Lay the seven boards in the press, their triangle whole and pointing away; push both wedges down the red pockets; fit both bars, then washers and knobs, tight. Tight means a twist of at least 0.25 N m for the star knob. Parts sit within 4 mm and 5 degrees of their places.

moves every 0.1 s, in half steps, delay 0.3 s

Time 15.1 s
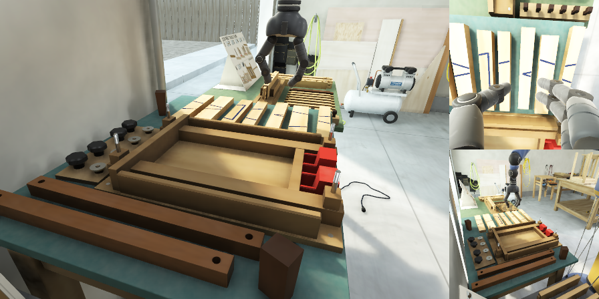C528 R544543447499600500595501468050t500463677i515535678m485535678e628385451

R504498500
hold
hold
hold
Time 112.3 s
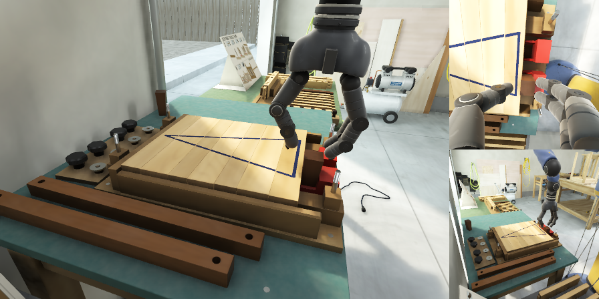C528 R540548351500600500596500471043t500467676i515532678m485532678e576404435

R428496589503490501500
R426496590503490501500e521508514
R424496591501490502500e527532520
R426498590501490502500
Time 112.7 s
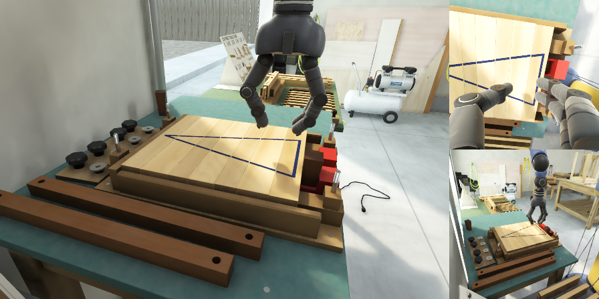C528 R527545366501600499597499477044t500466676i515532678m485533678e583399438

R429500591503490501500
R425496588503490501500
R425496588501490502500e481502490
R424496591502490504500e477500487
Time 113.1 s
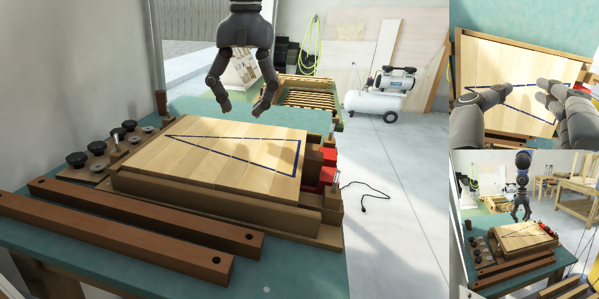C528 R512544384501600499599499483044t500466676i515532678m485533678e586402441

R426496590504490503500e468508483
R426496590503490501500e458510477
R426496590503490501500e453510473
R424496591504488503500e455536476
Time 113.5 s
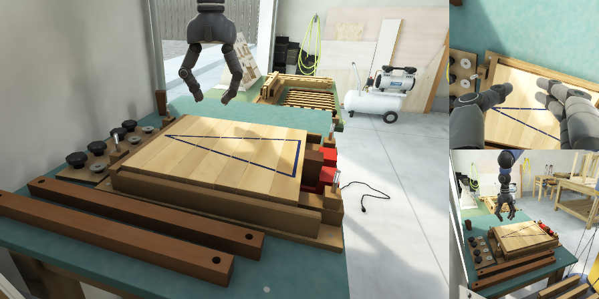C528 R492545408501600499600499492044t500466676i515532678m485533678e582402438

R426496590504490503500e452550474
R429498591501490502500e437538459
R428498589503490501500e427540449
R434498579504490503500e428560446
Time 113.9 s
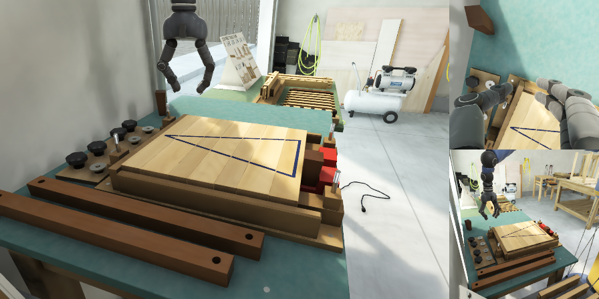C528 R475544428501600500600499501044t500466676i515532678m485533678e572405433

R441502573503492501500e423566437
R453508560503494501500e422570426
R464516542504494500500e429578423
R475510529e441562432
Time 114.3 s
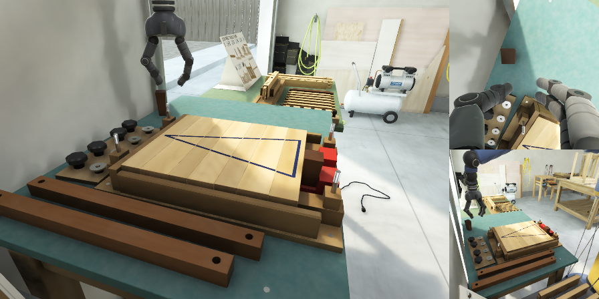C528 R461544446501600499600499508044t500466676i515532678m485533678e559414423

R490516510e456558444
R498510501503500501500e473544462
R503508496e481534474
R505504497e487526480
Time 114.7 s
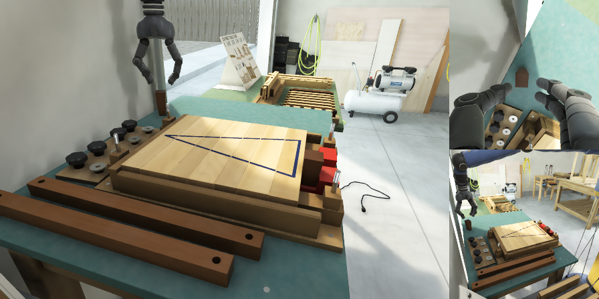C528 R450547460501600499599499513044t500466676i515532678m485533678e545426410

Re488522482
Re488520482
Re488522482
hold
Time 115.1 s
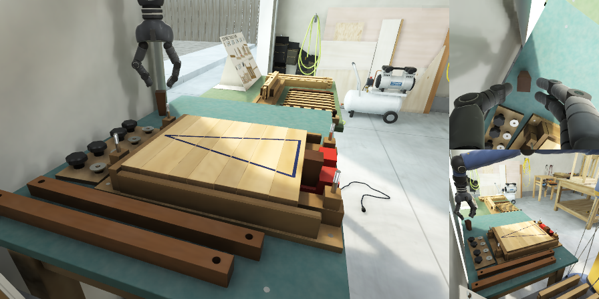C528 R449549461500600500599500513044t500466676i515532678m485533678e543430407

hold
hold
R506498494
hold
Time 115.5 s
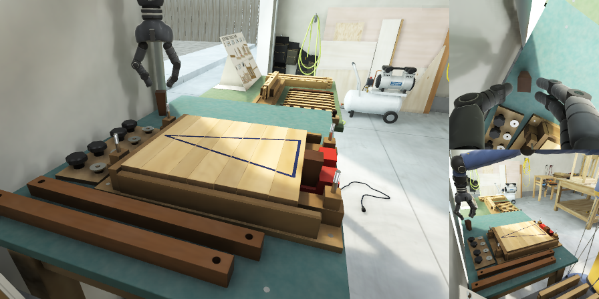C528 R449549461500600500599500513044t500466676i515532678m485533678e543430407

R510498493
R511498492
hold
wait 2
R505504493
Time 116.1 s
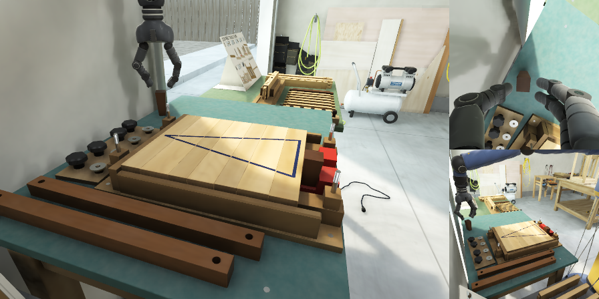C528 R449550460500600500599499513044t500466676i515532678m485533678e544429408

R504514491499500503500
R505522493
R506528494e477552467
R503526494e474554460
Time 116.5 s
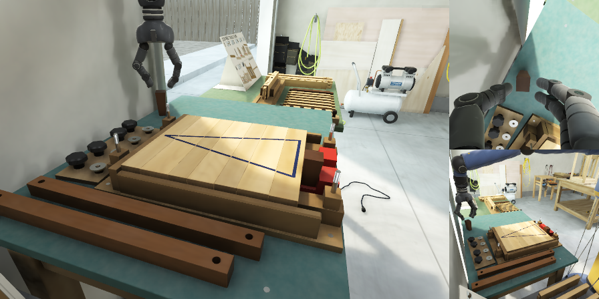C528 R449550460500600500599500513044t500466676i515532678m485533678e544430408

R503518494500500500500e477540467
R507508496e484526479
Re489518483
hold
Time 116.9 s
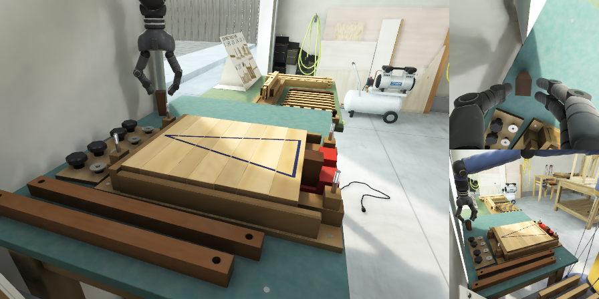C528 R449555460499600499599501513044t500466676i515532678m485533678e543435406

R506496494
Rt500504500i500496500m500496500
Rt500511500i500488500m500488500
Rt500511500i500488500m500488500
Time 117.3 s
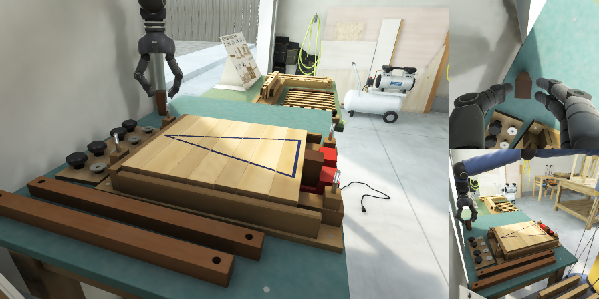C528 R449558460499600499599501514044t500466676i515532678m485533678e543436406

Rt500504500i500497500m500497500
Rt500505498i500497498m500497498
Rt500514494i500490496m500490496
Rt500521491i500483494m500483494
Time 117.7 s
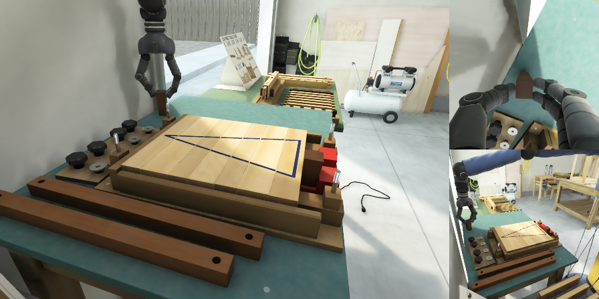C528 R449558460499600499599501514030t500473676i515526678m485526678e543436406

hold
Rt500520492i500483494m500483494
hold
hold
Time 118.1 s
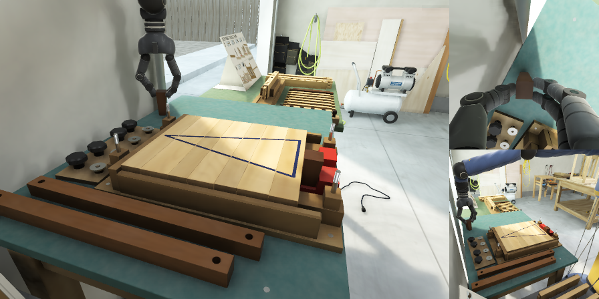C528 R449558460499600499599501514026t500476675i515524678m485524678e543436406

R506498494
R506496494
R506484494
R508470493
R513458491
R522452481
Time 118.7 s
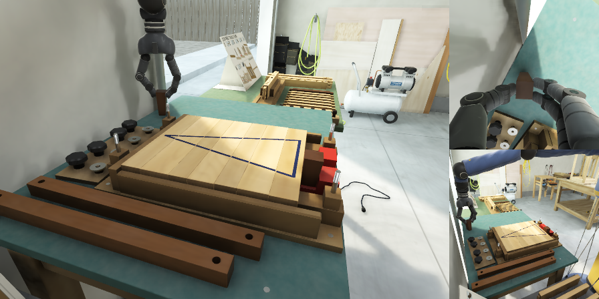C528 R449558460499600500599501514025t500476675i515524678m485524677e543436406

R532446471500504500500e544462549
R545448457498506501500
R556460447498506501500
R564474438497508499500
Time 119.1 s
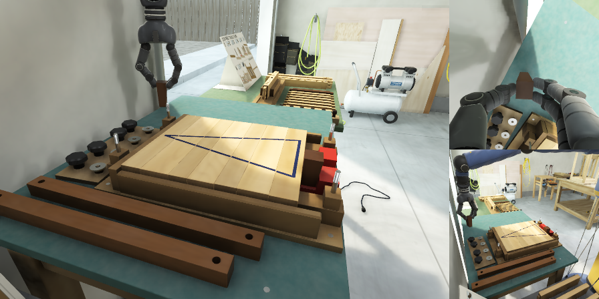C528 R451550458499600500599501513025t500476675i515524678m485524677e548427413

R574482426497510499500
R582488417498510501500
R589490413498512501500
R591492412497512499500
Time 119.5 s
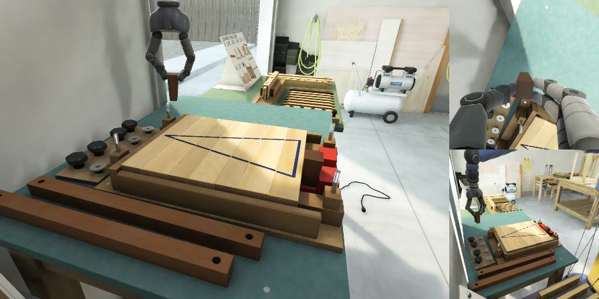C528 R465541446498600501600502507025t500476675i515524678m485524677e567417430

R590492410497512499500e565500533
R591494412497512499500e560500527
R591492412497512499500e559504525
R593492411496512497500e553504522
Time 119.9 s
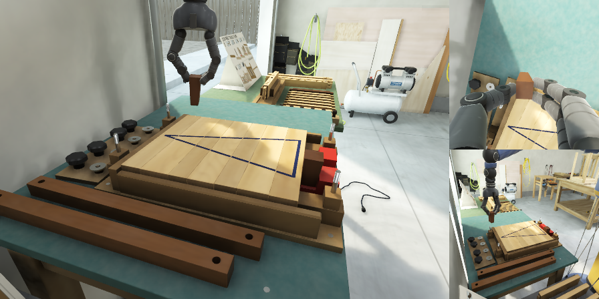C528 R482539430497600501600503499025t500476675i515524678m485524677e587415442

R588492411497512499500
R588494411497512499500
R591494412499512498500
R591492412499512498500e530506509
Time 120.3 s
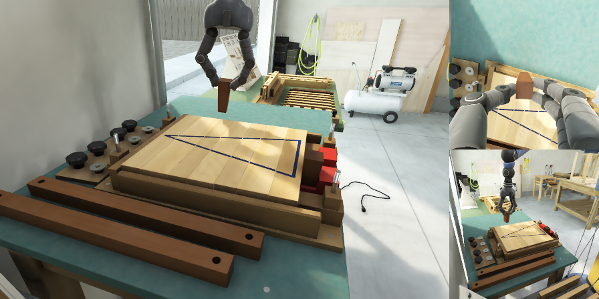C528 R505537409496600501599504489025t500476675i515524678m485524677e601414448

R590492410497512499500e523500506
R590492410497510499500e515488503
R586494415499510498500e505488502
R578498421499510498500e500504500
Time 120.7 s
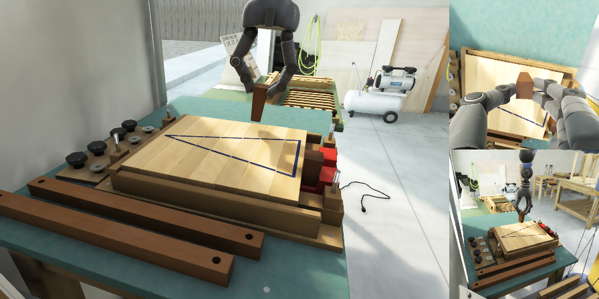C528 R525536390495600502598506479025t500476675i515524678m485524677e610415451

R565504435499508498500e497512499
R553510446499506498500
R535512463499506498500
R520512478
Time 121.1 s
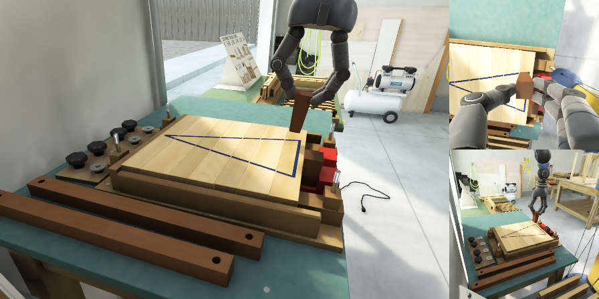C528 R541535375494600502596506473025t500476675i515524678m485524677e611413451

R509510488
R505508493
R503504496
hold
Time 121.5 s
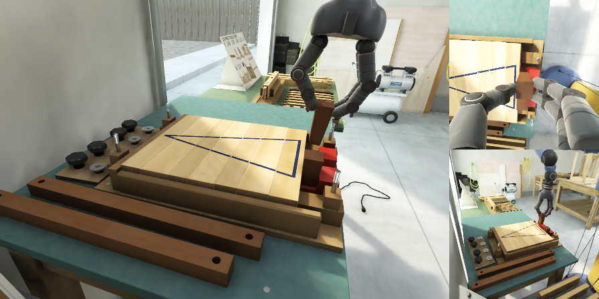C528 R550538367494600502595506469025t500476675i515524678m485524677e608416451

hold
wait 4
R497498499
R496498500
hold
